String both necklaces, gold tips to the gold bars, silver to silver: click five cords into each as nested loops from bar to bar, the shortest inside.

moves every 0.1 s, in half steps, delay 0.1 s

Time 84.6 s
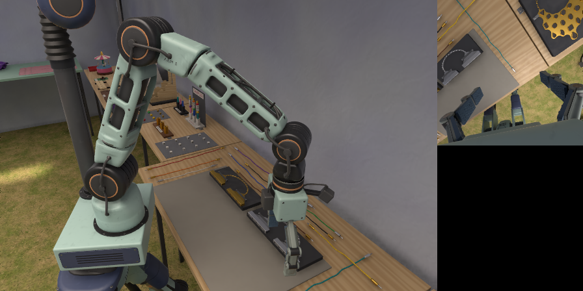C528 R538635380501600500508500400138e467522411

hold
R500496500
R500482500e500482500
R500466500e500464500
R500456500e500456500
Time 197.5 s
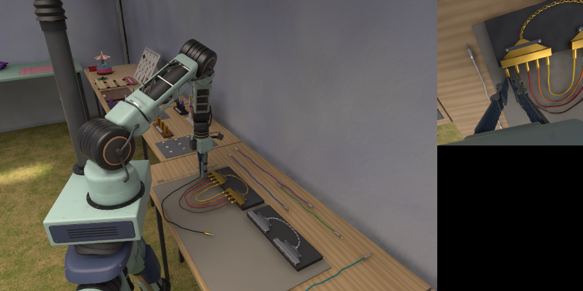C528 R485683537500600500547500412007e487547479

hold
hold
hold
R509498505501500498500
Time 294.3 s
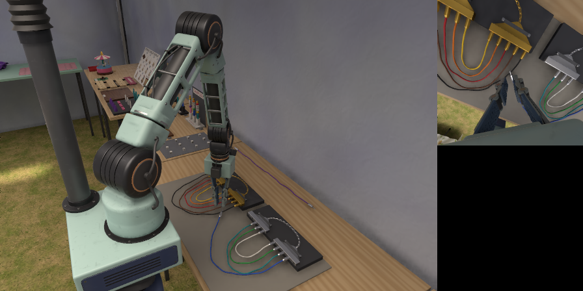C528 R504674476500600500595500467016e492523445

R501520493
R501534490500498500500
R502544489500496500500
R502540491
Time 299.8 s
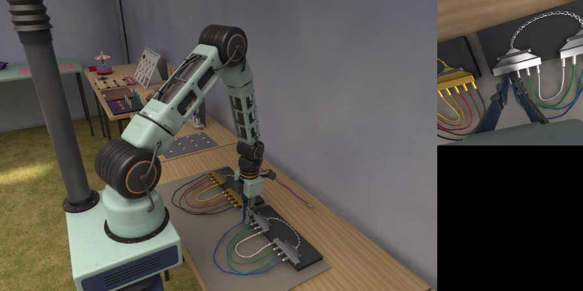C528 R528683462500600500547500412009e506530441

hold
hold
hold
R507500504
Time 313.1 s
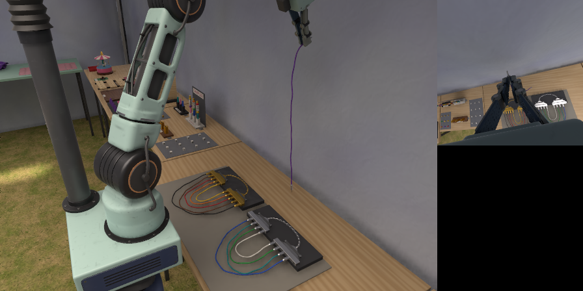C528 R566536499533588533549513414008e482503420

R422504458481500521500
R415502454481500521500
R412502451481500521500
R413504453481500521500
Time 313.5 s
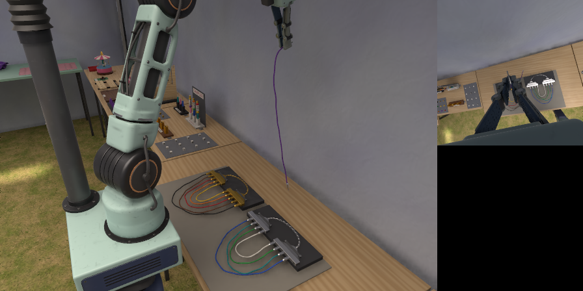C528 R547537489520596521547509412008e477500416

R417506457480500522500
R423506459480500522500
R430508463478500521500
R438514467480500519500
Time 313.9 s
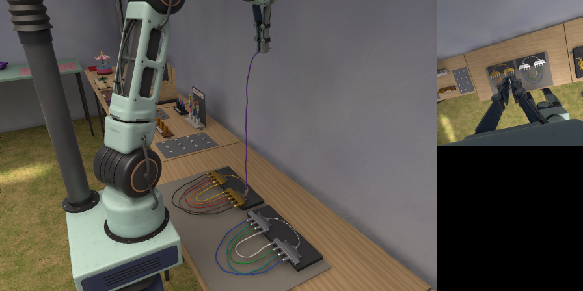C528 R533538481507599508547504412008e473499414

R446532473481500518500
R452548475482500513500
R459558479485500511500
R465560482489500509500
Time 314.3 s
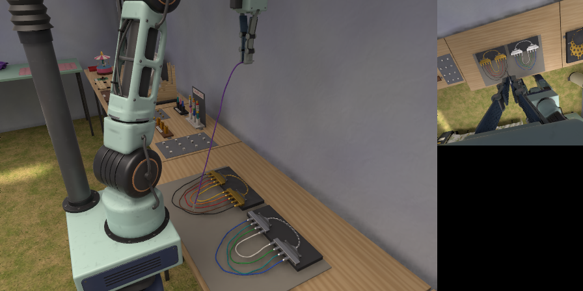C528 R522548476497600495546497411008e471498413

R475552485489500509500
R483534489489500509500
R490518496
hold
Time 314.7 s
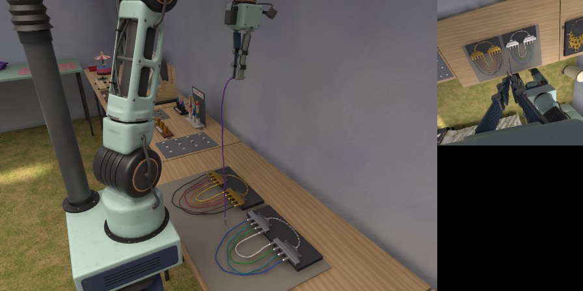C528 R518556474491599488547494412008e470498413

hold
hold
hold
hold
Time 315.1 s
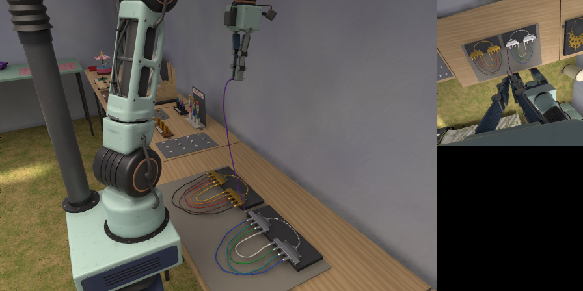C528 R518556474491599489547494412008e470498413

R490512493489500506500
R477528484481500512500
R458552472475500515500
R440570453475500515500
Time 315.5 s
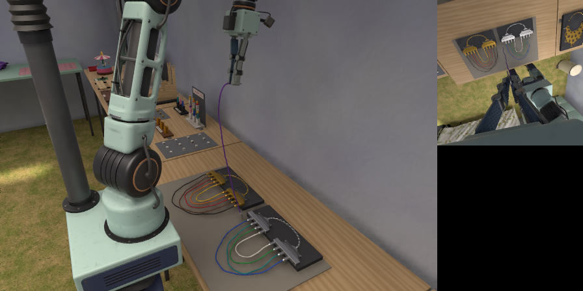C528 R512562470484596477547487413008e472499416

R438586432475500515500
R450590421478500515500
R464596410481500518500
R478594406485502519500
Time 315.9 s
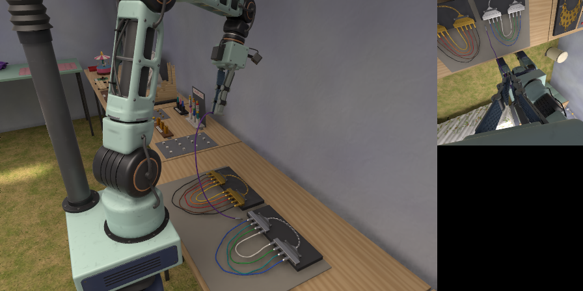C528 R501583453473588461550478416008e470498413

R496594404492504520500
R512592405502504518500e515502498
R527592405513506515500
R539588411522506509500
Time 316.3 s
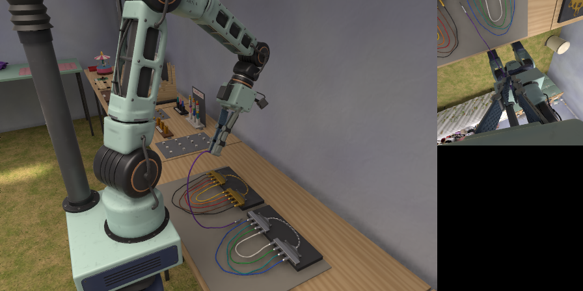C528 R502603432459583463549486414008e474498412

R552588414527506500500
R559586424531504490500
R565586432529504483500
R573584442526502478500
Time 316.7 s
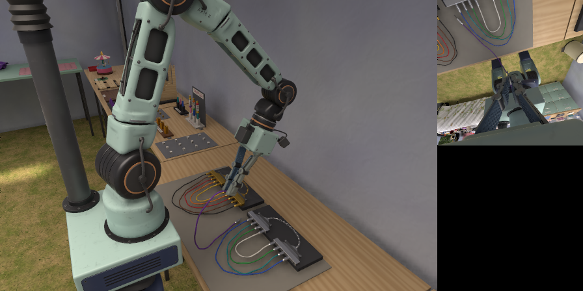C528 R514623415461591484545504411008e481499408

R579586453520500469500
R581588463517500464500
R581588477514500461500
R580594490510500460500
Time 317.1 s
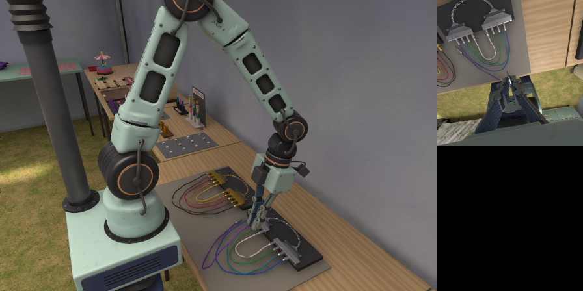C528 R531643405483598497546505411008e492503406

R567606504507500469500
R550618516505500477500
R534618525
R518608530
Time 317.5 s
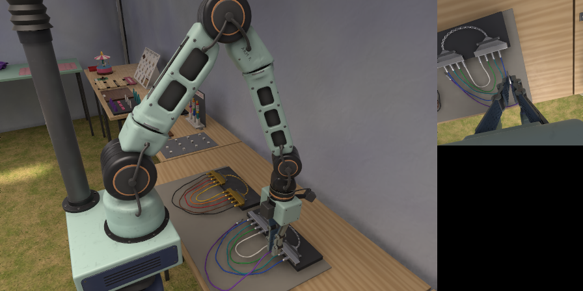C528 R543670408499600499546500411008e511516409

R510582528
R506550520
R503522511
hold
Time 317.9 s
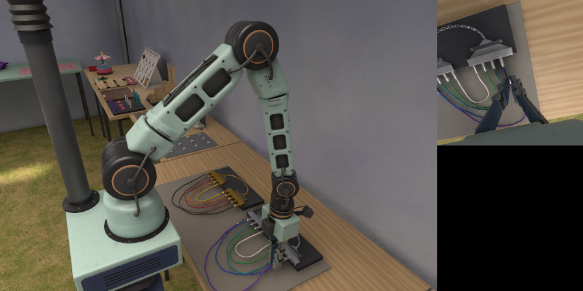C528 R544680410500600499546500411008e520525411

hold
hold
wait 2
R511506497
R522512493
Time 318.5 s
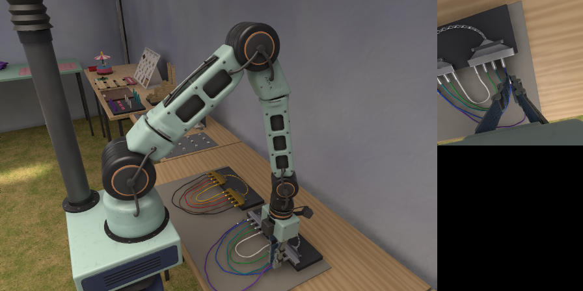C528 R545680411500600500546500411008e520526411

R531514493
R532514494
R528510499
R523504505
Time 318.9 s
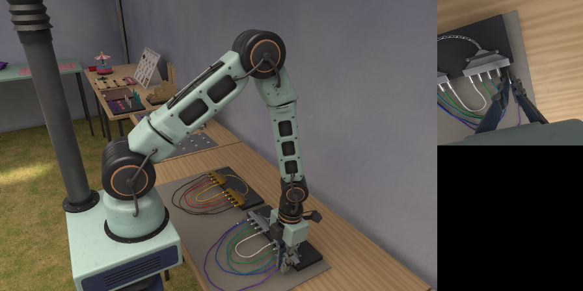C528 R552683409500600500546500411008e524530411

R519500509
R519500512
R522500512501500496500
R525500512503500494500
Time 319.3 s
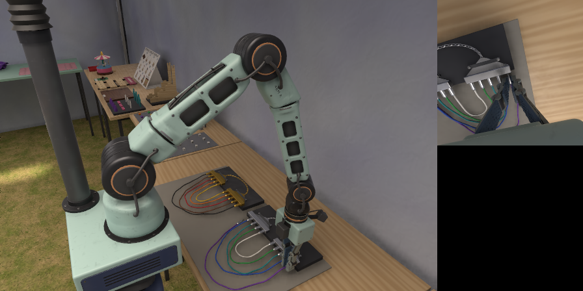C528 R555683411500600500546500411008e524531412

R526498513504500493500
R530498514
R526498513
R523498513
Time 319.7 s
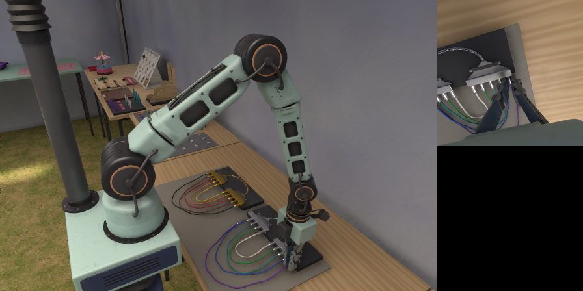C528 R556683412500600500546501411008e525532412

R510498504501500496500
R499500499499500499500
R497500497
hold
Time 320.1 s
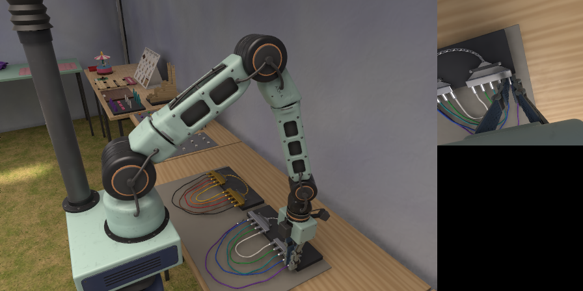C528 R556683412501600500546499411008e524531413

R497500497
hold
R497500497501500501510
R497500497501500501505
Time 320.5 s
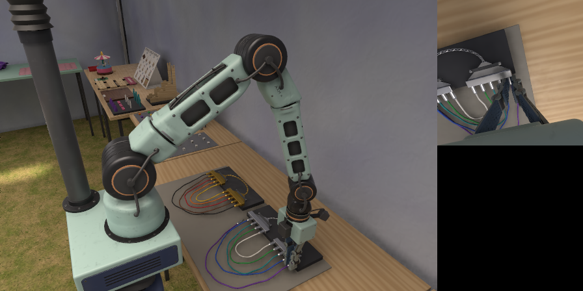C528 R556683412500600500546500411010e524531412

hold
R499500501
R499496501
R500484500
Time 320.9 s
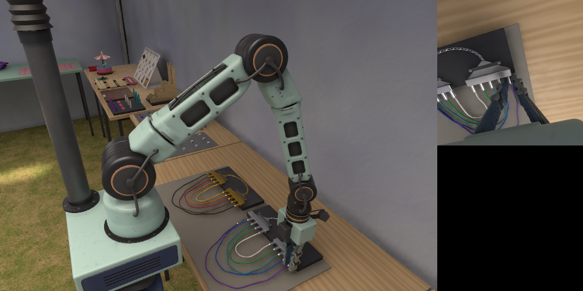C528 R556683412500600500546500411013e524531411

R496470504499500501503
R481456529500496500500
R463450558499492499500
R448458583499490499500
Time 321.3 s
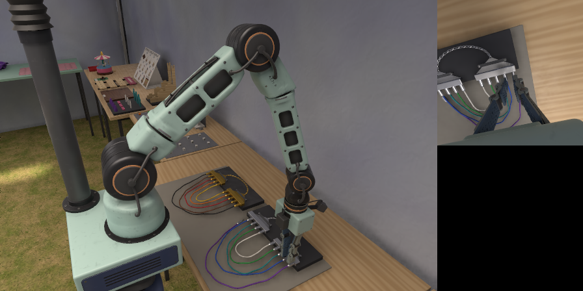C528 R550673420501600500550500413016e516524416

R439472596499488501500
R438484600499486501500e442486569
R436492602500486500500e445494566
R432504606501486501500e449504564
